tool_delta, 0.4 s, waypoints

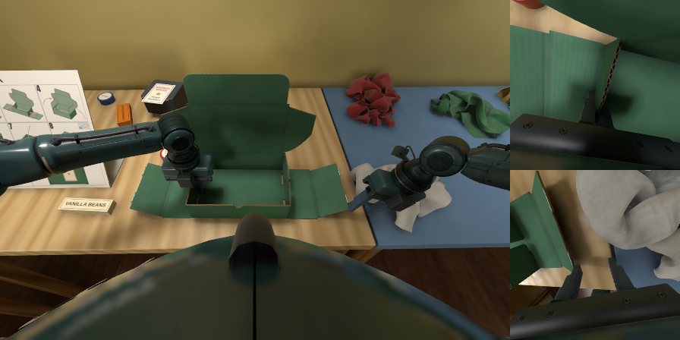R 264 491 265, -34 94 1, 94 34 -2, 48. L -158 511 333, 0 100 1, 100 0 -2, 3. Base. Head 0 52. Camera 526, 0 79 62, 100 0 0

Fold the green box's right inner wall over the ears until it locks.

R502451507517500499502 L498499513500499500498 B500500500 E500499
